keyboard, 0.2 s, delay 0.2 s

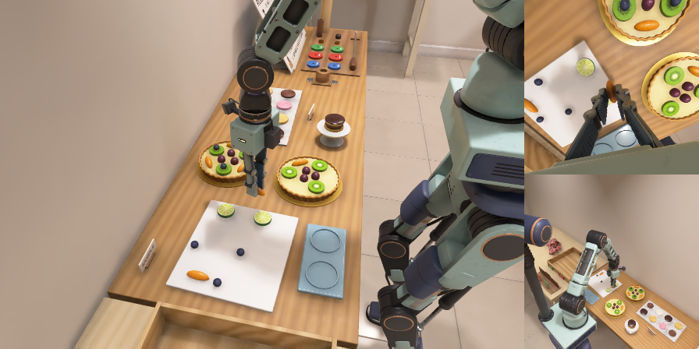R -11 592 650, 0 100 0, 52 0 85, 17. Base. Camera 678, 0 65 76, 100 -1 0

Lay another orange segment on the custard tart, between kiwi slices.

> d31 f3 w20 e3 x3
